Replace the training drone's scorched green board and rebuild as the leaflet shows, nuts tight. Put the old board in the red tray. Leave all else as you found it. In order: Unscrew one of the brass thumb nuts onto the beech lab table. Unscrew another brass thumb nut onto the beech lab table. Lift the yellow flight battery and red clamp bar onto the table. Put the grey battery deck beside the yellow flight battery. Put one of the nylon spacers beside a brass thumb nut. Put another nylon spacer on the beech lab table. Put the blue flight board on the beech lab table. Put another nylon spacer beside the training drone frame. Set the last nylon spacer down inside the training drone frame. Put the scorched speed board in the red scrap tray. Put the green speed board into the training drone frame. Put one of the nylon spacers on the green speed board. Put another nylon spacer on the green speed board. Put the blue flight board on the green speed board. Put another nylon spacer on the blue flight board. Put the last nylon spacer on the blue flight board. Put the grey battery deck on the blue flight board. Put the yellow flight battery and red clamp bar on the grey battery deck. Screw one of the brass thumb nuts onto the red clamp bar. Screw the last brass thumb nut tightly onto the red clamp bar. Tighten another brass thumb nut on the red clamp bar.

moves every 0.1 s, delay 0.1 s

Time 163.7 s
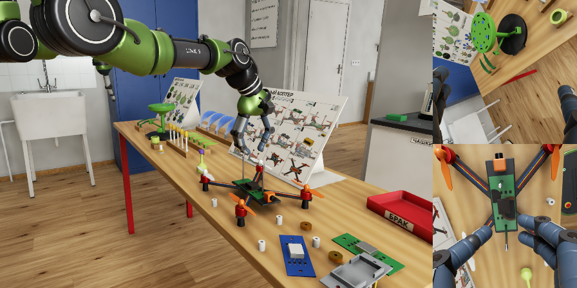C516 R524557435500600500409500458030t500476645i512524647m488523646e449487365 L404523552522570568478572434126t500575645i512426647m488426647e369490446

R500533499
R500541499
R499545499
R499543499501500499500
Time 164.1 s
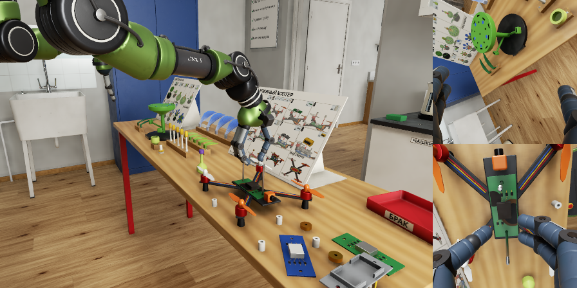C516 R524565435500600500409499458030t500476645i512524647m488523646e451487367 L404523552522570568478572434126t500575645i512426647m488426647e369490446

R499538499
R499529498
R499521499
hold
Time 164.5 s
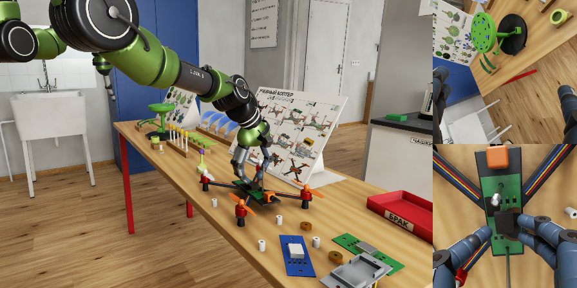C516 R524578435500600500409500458030t500476645i512524647m488523646e454485371 L404523552522570568478572434126t500575645i512426647m488426647e369490446

R499506499
hold
hold
hold
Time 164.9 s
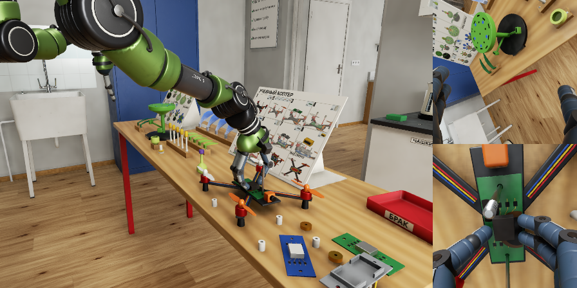C516 R524581435500600500409500458030t500476645i512524647m488523646e455485372 L404523552522570568478572434126t500575645i512426647m488426647e369490446

Rt500504500i500496500m500497500
Ri500495500m500496500
R500500499t500504500m500496500
Rt500502500i500495500m500496500
Rt500501500i500499500m500499500
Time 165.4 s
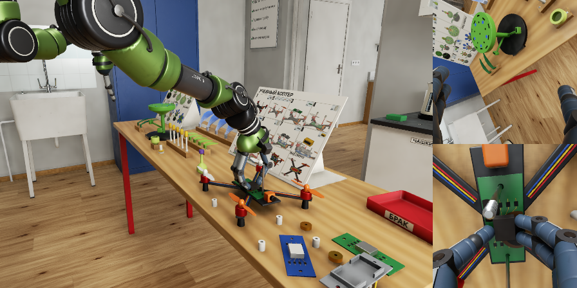C516 R524581435500600500409501458024t500479645i512520647m488520646e455485372 L404523552522570568478572434126t500575645i512426647m488426647e369490446

Rt500503499i500498499m500498499
Rt500507498i500496499m500496499
Rt500508497i500494498
Rm500495498
Ri500494498
hold
Rm500495499
R499498499
R499492499
R499484499
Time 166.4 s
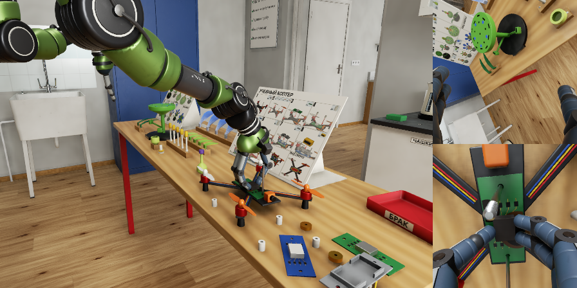C516 R524581435500600500409501458022t500480645i512519646m488519646e455485372 L404523552522570568478572434126t500575645i512426647m488426647e369490446

R500473499
R499465499
R499460499
R499457499
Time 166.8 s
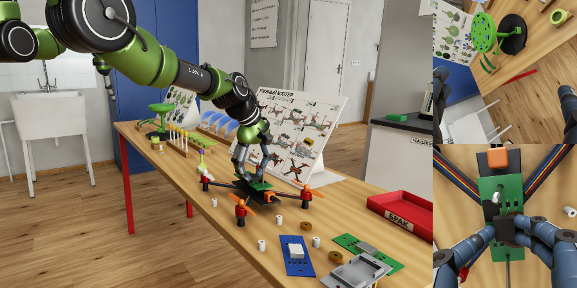C516 R524574435501600501409501458022t500480645i512519646m488519646e452486369 L404523552522570568478572434126t500575645i512426647m488426647e369490446

R499457499
R500457499
R500460499
R501464497
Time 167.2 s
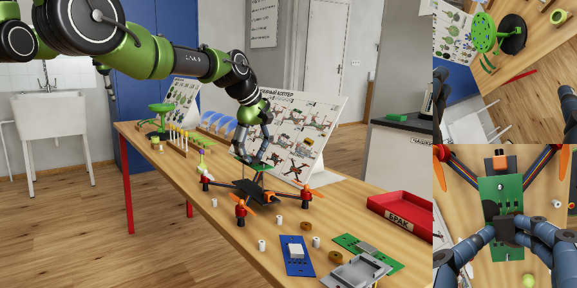C516 R524561435501600501409501458022t500480645i512519646m488519646e449487366 L404523552522570568478572434126t500575645i512426647m488426647e369490446

R505472489500502500500
R511481477500504500500
R518491462500507500500
R525498451500509500500
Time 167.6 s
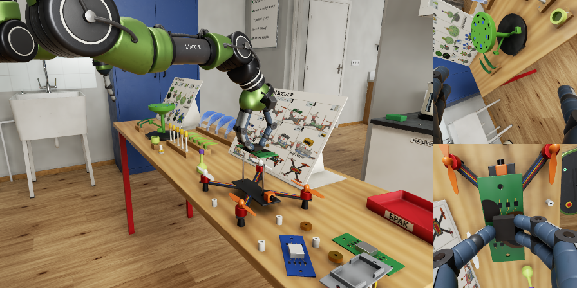C516 R526553432501600501408501460022t500480645i512519646m488519646e448488364 L404523552522570568478572434126t500575645i512426647m488426647e369490446

R529504442500511501500
R532507438500512500500
R533510435499512500500
R533512435499512500500
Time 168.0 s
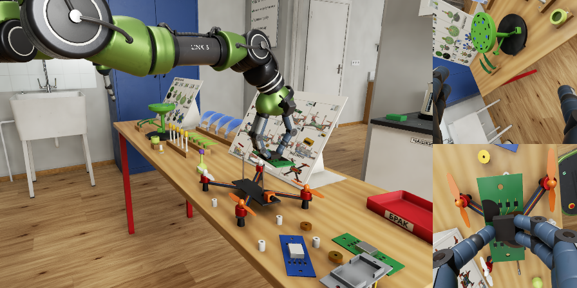C516 R534554415500600501404500471022t500480645i512519646m488519646e447488360 L404523552522570568478572434126t500575645i512426647m488426647e369490446

R533513435499513500500
R533513435500513500500
R533514435500513499500
R533515435500512499500
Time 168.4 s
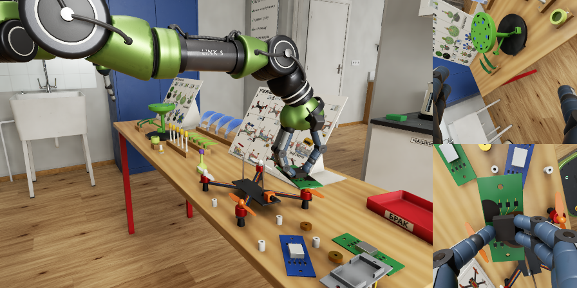C516 R545558396500600501401500483022t500480645i512519646m488519646e449488357 L404523552522570568478572434126t500575645i512426647m488426647e369490446

R533516435499512499500
R532515436499512499500
R530514441499511500500
R526513448499510500500
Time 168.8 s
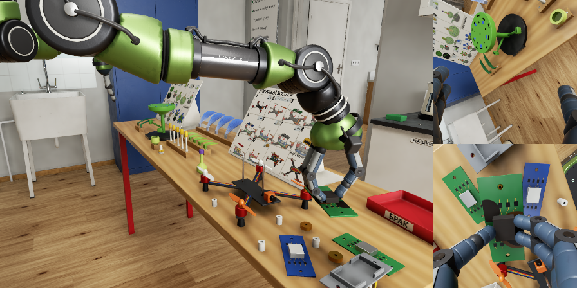C516 R555563376500600501400500496022t500480645i512519646m488519646e454488355 L404523552522570568478572434126t500575645i512426647m488426647e369490446

R520510459500508500500
R514507470500506499500
R508503481
hold
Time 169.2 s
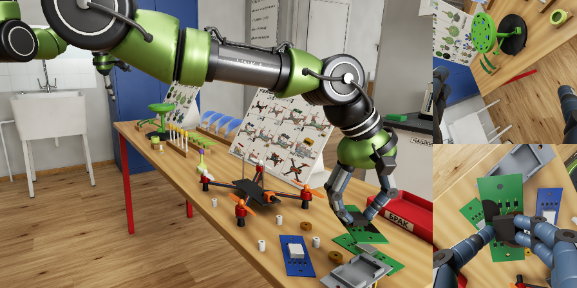C516 R561566364500600501400500504022t500480645i512519646m488519646e461486353 L404523552522570568478572434126t500575645i512426647m488426647e369490446

hold
hold
hold
hold
B505500500
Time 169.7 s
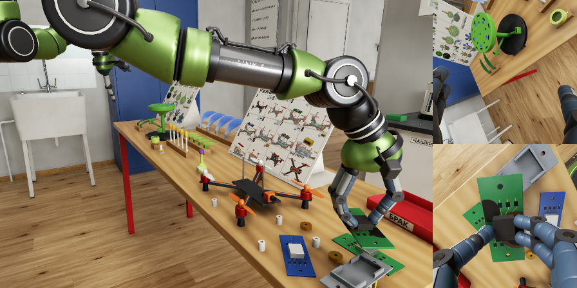C516 R562566362501600500400501505022t500480645i512519646m488519646e461486353 L404523552522570568478572434126t500575645i512426647m488426647e369490446

B513500500
B523499500
B532499500
B541498500
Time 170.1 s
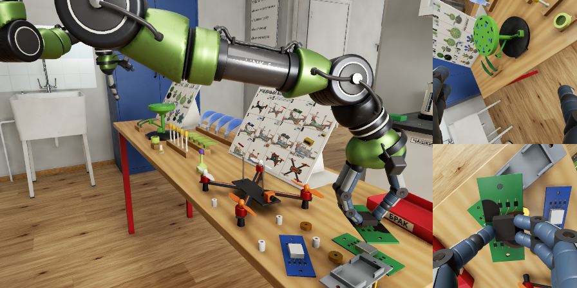C516 R566566366501600501400501505022t500480645i512519646m488519646e465486355 L408522555522569568479572434126t500575645i512426647m488426647e373490448

B548498500
R501501501 B553498500
B556499501
B558498501
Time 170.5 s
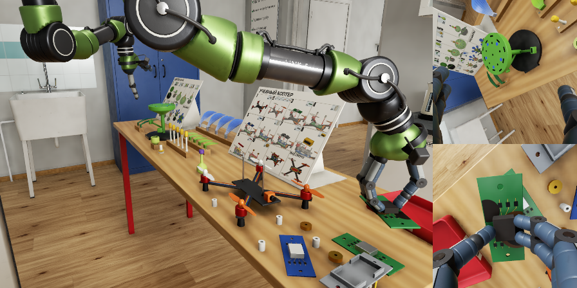C516 R583566378501600500400501505022t500480645i512519646m488519646e480486366 L425523567522570568478572434126t500575645i512426647m488426647e388490459

B558498500
B557498500
B554498500
Rt500506499i500494498m500494498 B549498500
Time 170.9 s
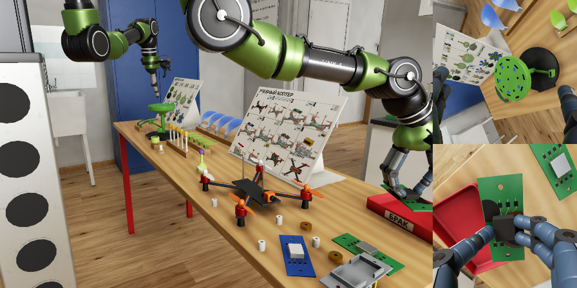C516 R602566392501600500400501505022t500480645i512519646m488519646e499486380 L444523581522570568478572434126t500575645i512426647m488426647e407490473

B543499500
R498498498500500500500 B535499500
B526499500
B516499500
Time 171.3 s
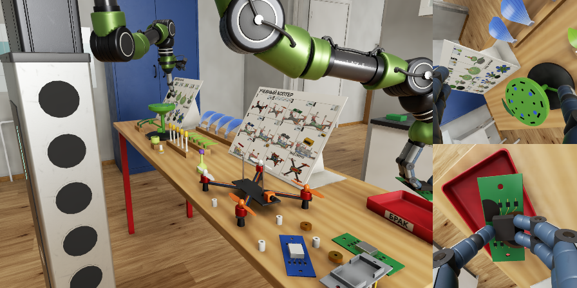C516 R616567402500600500400500505022t500480646i512519646m488519646e514486391 L458523591521570568478572434126t500575645i512426647m488426647e421490483

B507500500
hold
hold
hold
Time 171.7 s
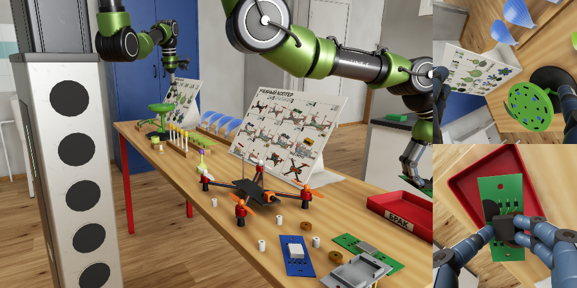C516 R617566403500600500400500505022t500480646i512519646m488519646e517486393 L459522592522570568479572434126t500575645i512426647m488426647e425490486

hold
hold
hold
hold
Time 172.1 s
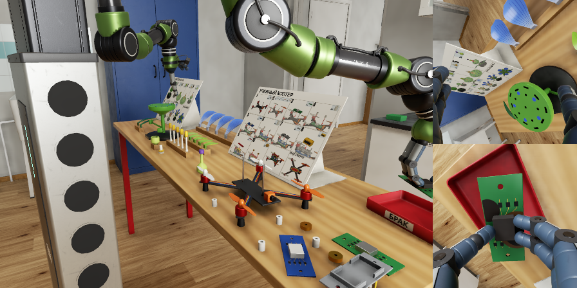C516 R618566403500600500400500505022t500480646i512519646m488519646e518486393 L460523593522570568478572434126t500575645i512426647m488426647e425490486

hold
R498499499
hold
hold
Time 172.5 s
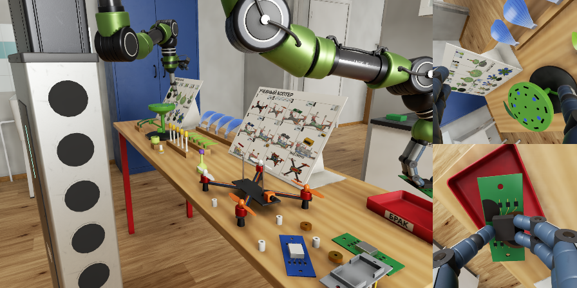C516 R618566403500600500400500505022t500480646i512519646m488519646e517486393 L460523592522570568478572434126t500575645i512426647m488426647e425490486

hold
R500503501500499500500
R501508502500498500500
R501519502500497500500
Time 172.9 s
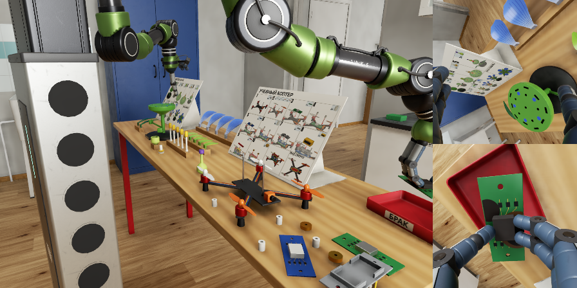C516 R618567403500600500400500504022t500480646i512519646m488519646e518486393 L460523593522570568478572434126t500575645i512426647m488426647e425490486

R502530502500497500500
R501539502
R500543501500498500500
R500538501
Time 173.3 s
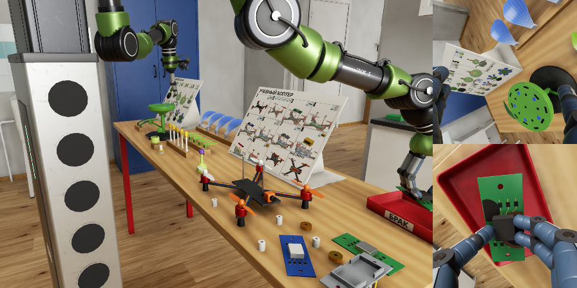C516 R619576404500600500400500502022t500480646i512519646m488519646e522484394 L460523593522570568478572434126t500575645i512426647m488426647e425490486

R499531500
R499523500
R498517499
R499510500
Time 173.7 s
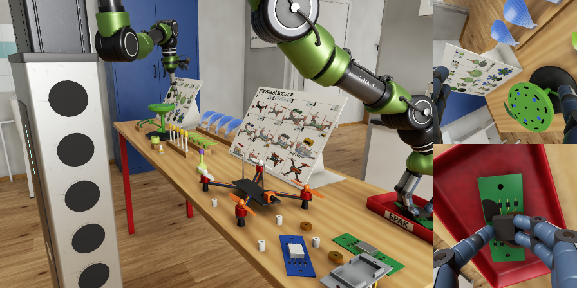C516 R619586404500600500400500501022t500480646i512519646m488519646e530481395 L460523593522570568478572434126t500575645i512426647m488426647e425490486

hold
hold
hold
hold
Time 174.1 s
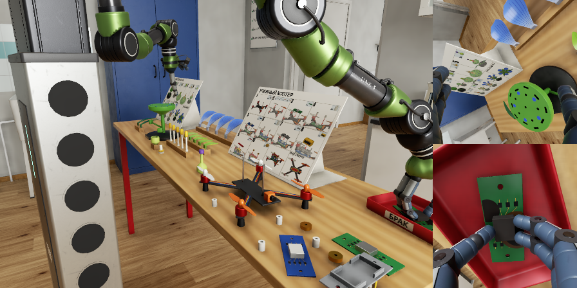C516 R619588404500600500400500501022t500480646i512519646m488519646e533480395 L460523593522570568478572434126t500575645i512426647m488426647e425490486

hold
Rt500504499i500497500m500498500
Rt500499500i500499500m500499500
Rt500498500i500501500m500501500
Rt500497500i500503500m500503500
Rt500497500i500504500m500504500
Rm500503500
Rt500498500
Rm500501500
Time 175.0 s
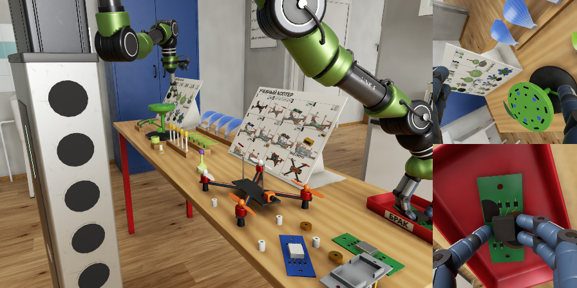C516 R619588404500600500400500501031t500475646i512523647m488523646e533480395 L460523593522570568478572434126t500575645i512426647m488426647e425490486

R499498499
R499497499
R499492499
R499485499
R499477500
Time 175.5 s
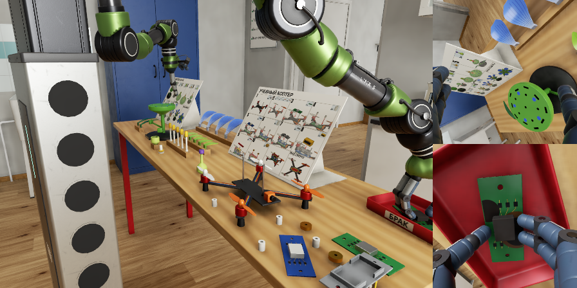C516 R619587404500600500400500501032t500475646i512523647m488523646e532480395 L460523593522570568478572434126t500575645i512426647m488426647e425490486

R499471500
R494471497500508500500
R486476492500521500500
R476484485500537501500
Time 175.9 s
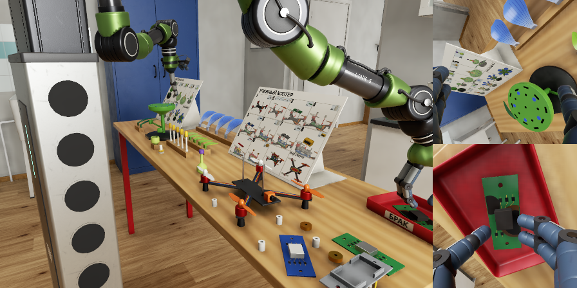C516 R618579404500600500400500504032t500475646i512523647m488523646e525483394 L460523593522570568478572434126t500575645i512426647m488426647e425490486

R468491478500552500500
R463496474499563500500
R459499471499571499500
R457501469499576499500
